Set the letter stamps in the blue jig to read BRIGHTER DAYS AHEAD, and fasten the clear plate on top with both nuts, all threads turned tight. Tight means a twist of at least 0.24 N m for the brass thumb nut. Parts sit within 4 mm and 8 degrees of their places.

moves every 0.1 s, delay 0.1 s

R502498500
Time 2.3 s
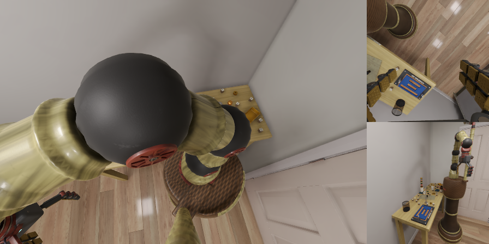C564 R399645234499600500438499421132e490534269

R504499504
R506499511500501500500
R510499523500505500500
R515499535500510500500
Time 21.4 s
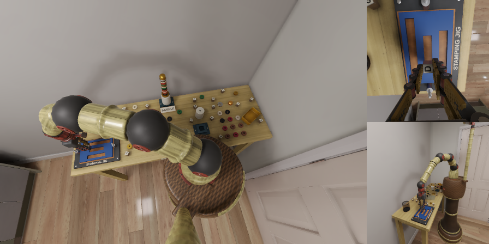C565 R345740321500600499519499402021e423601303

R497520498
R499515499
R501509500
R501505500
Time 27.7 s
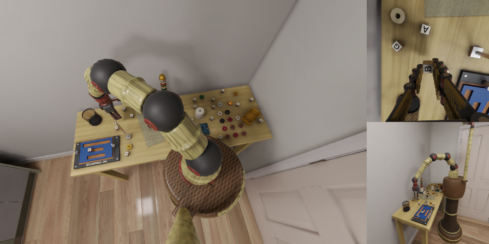C565 R380738375500600500539500408021e441593331

R461477463499505500500
R460484461500506500500
R461488460500506500500
R461490460500506501500
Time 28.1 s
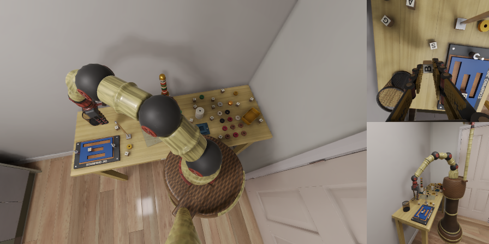C565 R366730361501600499533499406021e436592324

R461492460499506501500
R460495460500506501500
R460499460500506501500
R461508462500506501500
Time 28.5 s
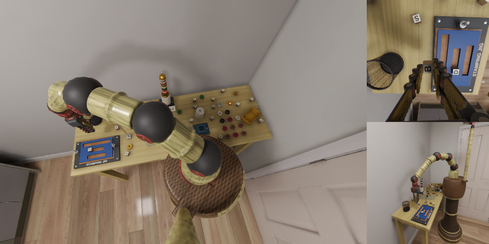C565 R349727345501600500525499403021e428596314

R464516465499505501500
R474525473
R483527482
R493523492
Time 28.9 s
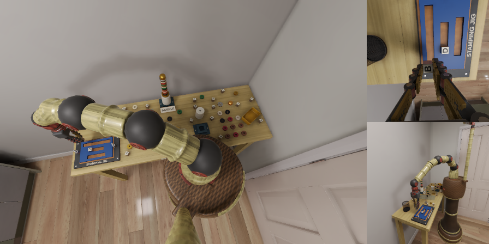C565 R334734331501600499519499402021e420608307

R500514498
R503505501
hold
R502498500
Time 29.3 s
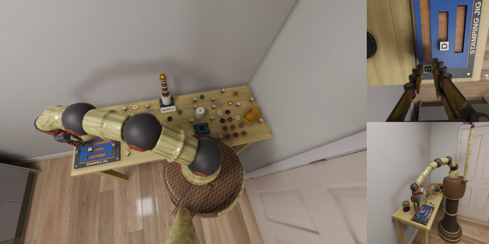C565 R332742328500600499519499402021e419615306

hold
hold
hold
R502504501
